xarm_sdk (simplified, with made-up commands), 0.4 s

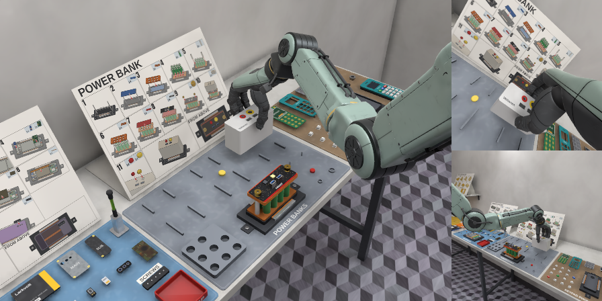R 727 -164 934, 1 0 -100, 99 16 1, 51, tips 21 20 149, 27 90 150, 5 90 150, -17 90 146. Base. Camera -53 497 1665, 62 -46 -64, -62 -79 -3
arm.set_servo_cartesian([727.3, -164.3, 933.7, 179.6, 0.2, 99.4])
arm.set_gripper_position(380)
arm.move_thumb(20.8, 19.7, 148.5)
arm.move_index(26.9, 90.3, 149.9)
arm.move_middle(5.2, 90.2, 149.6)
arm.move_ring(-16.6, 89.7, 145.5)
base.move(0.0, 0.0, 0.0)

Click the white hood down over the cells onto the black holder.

arm.set_servo_cartesian([653.8, -129.1, 964.1, 180.0, -0.2, 99.6])
arm.set_gripper_position(271)
arm.move_thumb(22.6, 58.7, 138.4)
arm.move_index(26.7, 67.8, 144.9)
arm.move_middle(5.8, 77.8, 146.5)
arm.move_ring(-16.2, 84.6, 144.7)
